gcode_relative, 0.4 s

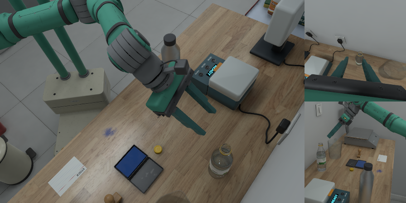R 445 732 285, 27 58 -77, 81 -57 -14, 55. Camera 734 634 862, -54 -5 -84, 8 99 -11

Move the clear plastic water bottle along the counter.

G91 G1 X29.3 Y11.8 Z-13.1 A-3.3 B-5.5 C6.3 S58.2
